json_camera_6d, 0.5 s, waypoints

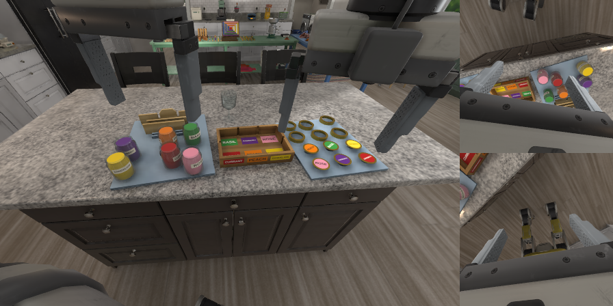R 132 -29 228, 0 74 68, 94 23 -25, 110. L -101 -66 224, 0 74 68, -94 -23 25, 110. Base. Head 20 42. Camera 425, 0 -74 -68
{"right": {"position": [0.132, -0.029, 0.228], "rotation": [0.346, -0.633, 0.692, 0.938, 0.234, -0.255], "gripper": 0.110}, "left": {"position": [-0.101, -0.066, 0.224], "rotation": [-0.345, 0.634, -0.692, -0.939, -0.233, 0.255], "gripper": 0.110}, "base": [0.000, 0.000, 0.000], "head": [0.353, 0.741]}

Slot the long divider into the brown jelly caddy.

{"right": {"position": [0.132, -0.029, 0.228], "rotation": [0.346, -0.634, 0.691, 0.938, 0.234, -0.255], "gripper": 0.110}, "left": {"position": [-0.101, -0.066, 0.223], "rotation": [-0.345, 0.636, -0.691, -0.939, -0.233, 0.255], "gripper": 0.110}, "base": [0.061, 0.000, -0.012], "head": [0.353, 0.741]}
